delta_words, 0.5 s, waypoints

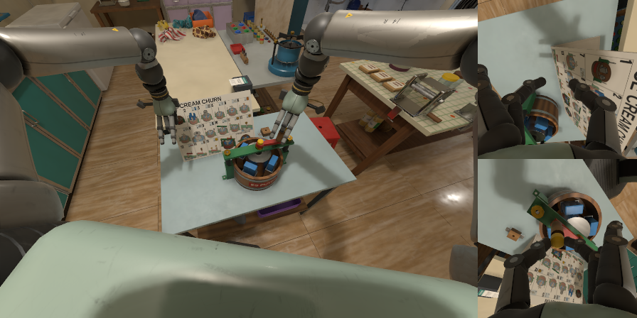R 179 445 453, -12 99 -7, -47 -11 -87, 17, tips 0 -18 144, 23 85 143, 0 17 146, -23 78 145. L -280 493 505, 0 100 -1, -3 1 100, 37, tips 0 28 145, 23 -102 129, 0 -26 146, -23 -102 129. Base. Camera 736, 0 83 56, 100 0 0

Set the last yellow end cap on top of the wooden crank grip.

R left 1 down 8 close 15t500521490i500504497m500468483r500500500 L right 0 open 1t500500500i500500500m500500500r500501500 B500500500
